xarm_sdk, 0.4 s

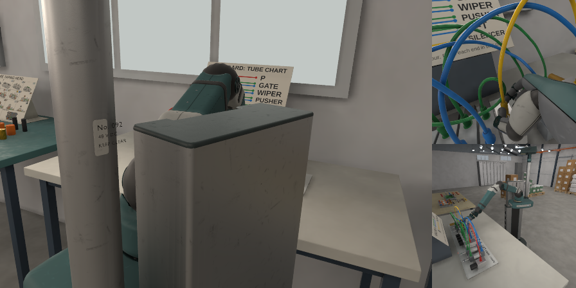R 428 -707 73, 72 -27 -64, -36 -93 -2, 2, tips 18 34 106, 19 57 108, 7 46 62. Base. Camera -343 308 502, 64 -71 -29, -73 -68 4
arm.set_servo_cartesian([428.1, -706.9, 73.1, -178.5, -50.3, -22.3])
arm.set_gripper_position(18)
arm.move_thumb(18.1, 34.4, 105.8)
arm.move_index(18.8, 57.3, 108.3)
arm.move_middle(6.6, 45.7, 61.9)
base.move(0.0, 0.0, 0.0)

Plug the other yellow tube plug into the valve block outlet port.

arm.set_servo_cartesian([430.1, -706.4, 63.8, -182.5, -49.5, -17.8])
arm.set_gripper_position(0)
arm.move_thumb(18.1, 43.5, 101.8)
arm.move_index(20.1, 47.1, 103.3)
arm.move_middle(6.6, 44.7, 62.9)
base.move(0.1, 0.0, 0.0)
